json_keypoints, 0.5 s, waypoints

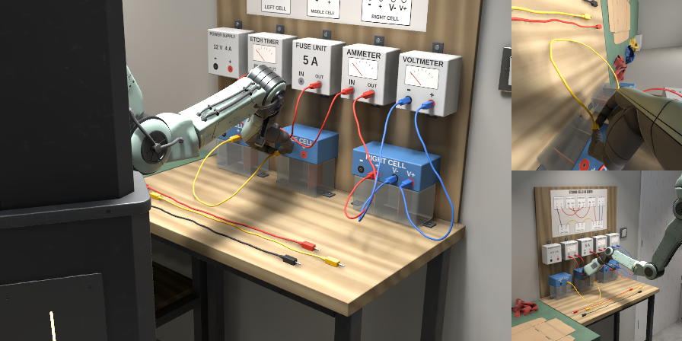R 512 -521 101, 25 -69 -68, 84 50 -20, 0, tips 21 43 129, 24 68 131, 8 54 76, -14 51 67. Base. Camera -955 -41 592, 91 -26 -33, -27 -96 0
{"arm": {"points": [482.8, -437.9, 182.7, 503.9, -525.8, 103.1, 520.7, -515.8, 99.1], "thumb": [21.1, 42.6, 128.7], "index": [24.3, 68.2, 131.4], "middle": [8.2, 53.8, 75.6], "ring": [-13.7, 51.5, 67.4]}, "base": [0.0, 0.0, 0.000]}

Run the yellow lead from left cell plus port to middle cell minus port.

{"arm": {"points": [486.7, -445.6, 183.6, 507.8, -533.6, 104.2, 524.7, -523.7, 100.2], "thumb": [26.5, 71.3, 110.8], "index": [30.5, 41.2, 111.6], "middle": [8.2, 54.7, 75.7], "ring": [-13.7, 51.4, 67.5]}, "base": [0.1, 0.0, 0.000]}
